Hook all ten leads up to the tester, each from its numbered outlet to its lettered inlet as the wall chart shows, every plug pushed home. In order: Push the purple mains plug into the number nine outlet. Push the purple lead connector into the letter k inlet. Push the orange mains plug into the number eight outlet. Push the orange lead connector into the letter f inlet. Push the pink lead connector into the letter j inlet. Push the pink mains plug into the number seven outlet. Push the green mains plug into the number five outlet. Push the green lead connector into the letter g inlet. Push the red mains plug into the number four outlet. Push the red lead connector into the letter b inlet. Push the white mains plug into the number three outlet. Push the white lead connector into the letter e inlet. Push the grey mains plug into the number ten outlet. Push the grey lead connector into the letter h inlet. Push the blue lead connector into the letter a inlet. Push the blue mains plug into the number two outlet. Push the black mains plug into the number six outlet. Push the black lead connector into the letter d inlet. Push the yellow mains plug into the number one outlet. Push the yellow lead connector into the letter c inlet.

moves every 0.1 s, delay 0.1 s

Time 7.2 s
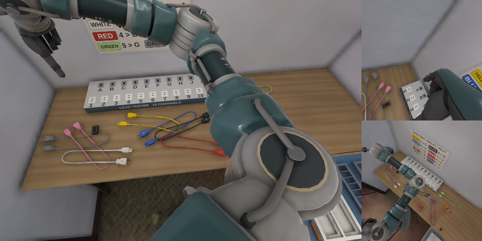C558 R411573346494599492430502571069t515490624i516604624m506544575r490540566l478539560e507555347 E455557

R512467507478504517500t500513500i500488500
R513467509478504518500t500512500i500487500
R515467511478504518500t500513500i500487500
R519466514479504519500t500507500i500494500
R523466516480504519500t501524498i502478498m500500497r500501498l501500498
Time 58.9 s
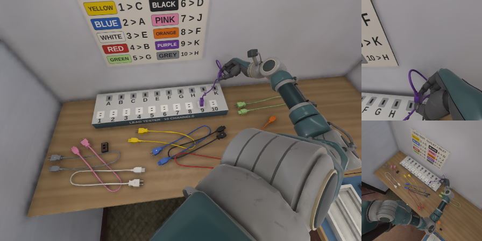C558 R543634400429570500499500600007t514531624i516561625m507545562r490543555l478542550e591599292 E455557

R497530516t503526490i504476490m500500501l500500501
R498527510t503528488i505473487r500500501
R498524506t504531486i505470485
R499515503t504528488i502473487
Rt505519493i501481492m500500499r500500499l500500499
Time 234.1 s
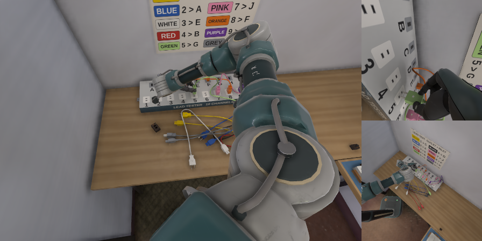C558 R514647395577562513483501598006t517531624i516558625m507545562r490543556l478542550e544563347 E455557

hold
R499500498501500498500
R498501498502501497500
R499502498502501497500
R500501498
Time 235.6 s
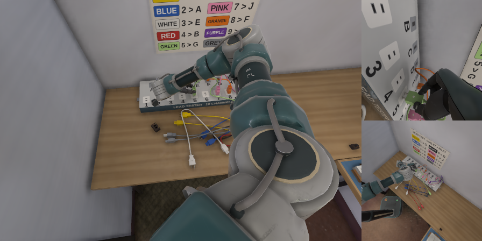C558 R513649395579559514483499599005t516532624i517558625m507545562r490543556l478542550e541566348 E455557

R503502498498500508500t505536482i506464478
R503501498498500513500t506537481i508463478
R503503498498500510500
R502506497
R501508496
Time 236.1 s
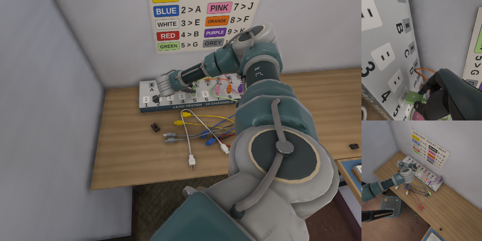C558 R513650395571569512484499599003t515533623i516558625m507545562r490543556l478542550e546564347 E455557

R501508496
R501509495e496501501
R502511494
R503513494t505536481
R504516493
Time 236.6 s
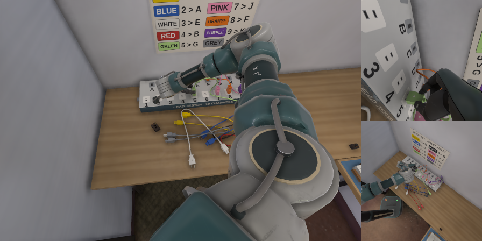C558 R513651395571569513484498599003t515534623i516559625m507545562r490543556l478542550e545564348 E455557

R505518493
R506519492
R504516491
R504516490
R505516489
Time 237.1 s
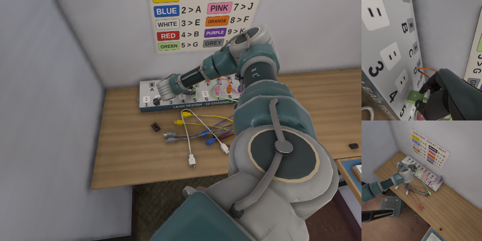C558 R514653395571569514484496599002t514536622i515562626m507545562r490543556l478542550e545565348 E455557

R505516489
R505516489496500500500
Rt506531484i510457476
R504515491
hold
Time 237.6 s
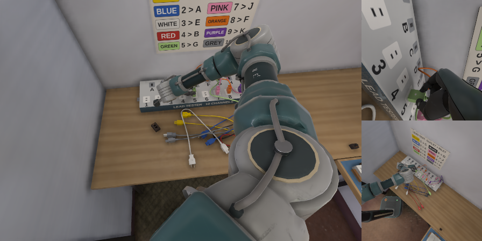C558 R514653394571569515483495599001t514539622i515565626m507545562r490543556l478542550e546565348 E455557

R504514493t504521490i506466486
R503509495498500500500t501506498i502489498
R502504498500500500500t500499500i500500501
R500500502t500499500i500501500
R500497504t501499500i500501500
R500496503t501499499i500502499
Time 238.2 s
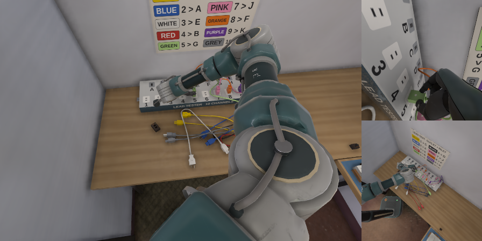C558 R514653394571569516483495598006t513535623i515567626m507545562r490543556l478542550e546565347 E455557

Rt501495500i500506500m500500502r500499502l500499501
Rt501489500i500507499m500499506r500498504l500499503
R500498499t501487501i500504500r501496505l501498506
Rt501491501m500500506r500498506l501499504
Rt500497501m500500506r500499504
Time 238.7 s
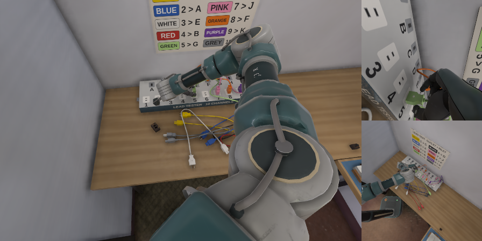C558 R514652394571569515483495599021t515522623i515573625m507544568r490540560l478540555e546565347 E455557

R498497498t500497501i500503500l500500502
R492489497t500497501i500504500m500500502r500500502
R486480495500500502500m499500502r500500502
R485475492500500505500r500500502l500500502
R489474488499499509500r500500502
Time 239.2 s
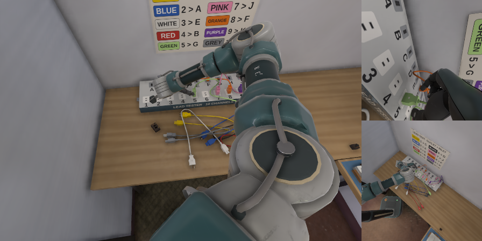C558 R510647393569571515483495599028t515517625i515577626m506544573r490540564l478540557e546563347 E455557

R493474485498499515500e527483494
R496473482497499519500l501500501
R497473481497499521500
R498475482497499520500l501499501
R499485489498500513500
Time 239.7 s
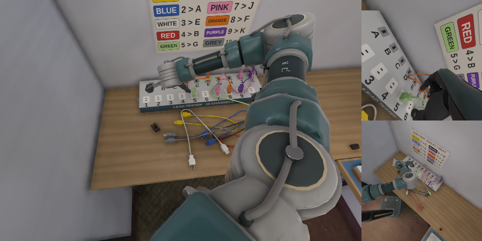C558 R506634385545588513483495598028t515517625i515577626m506544574r490540566l479540559e561556343 E455557

R499494495499500505500
R499500499
hold
hold
hold
R502500498
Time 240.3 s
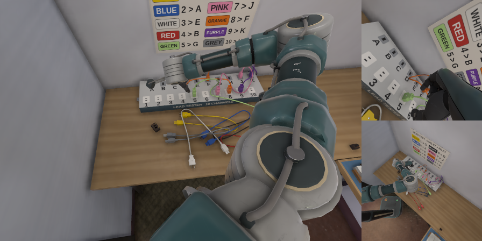C558 R505632383538592511483495598028t515517625i515577626m506544574r490540566l479539560e567554340 E455557

hold
hold
hold
hold
Re503504498
Re503510497
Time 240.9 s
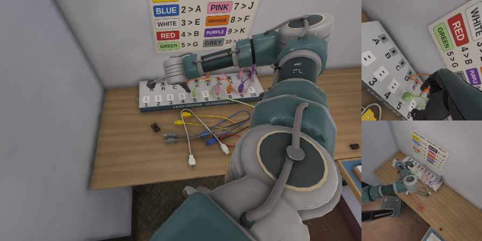C558 R506632383538592511483495598028t515517625i515577626m506544574r490540566l479539560e567554340 E455557

Re505512496
Re504513496
Re505511496
R500499499e504511496
Re504511496
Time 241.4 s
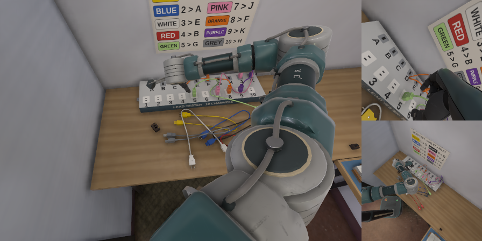C558 R506632383538592511483495598028t515517625i515577626m506544574r490540566l479539560e569560339 E455557

Re503512496
Re503512496
Re503514495
Re503514495
Re504514494
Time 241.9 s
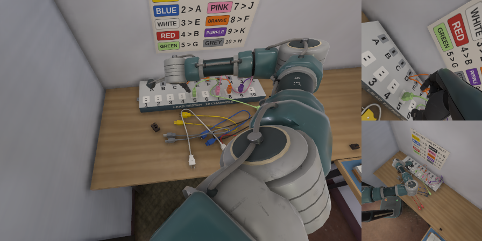C558 R506632383538592511483495598028t515517625i515577626m506544574r490540566l479539560e570566337 E455557

Re502515494
Re502517493
R500499499e502520492
Re501522491
Re500523490
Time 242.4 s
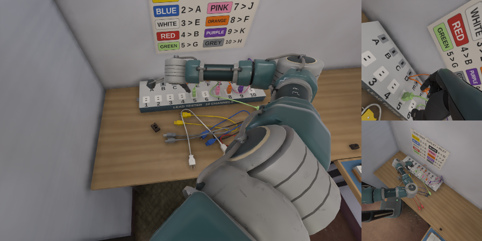C558 R506632383538592511483496598028t515517625i515577626m506544574r490540566l479539560e572575333 E455557

Re499526489
R500499499e497530487
R500499499501500500500e495533484
Re492534482
R500499499e489536481
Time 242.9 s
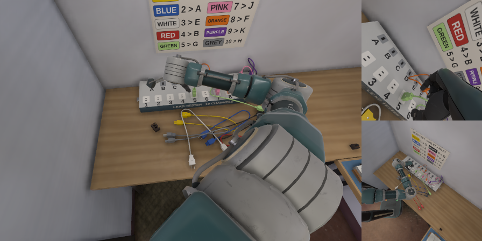C558 R506632383538592511483496599028t515517625i515577626m506544574r490540566l479539560e570589327 E455557

Re486537480
Re484535480
Re488523486
hold
hold
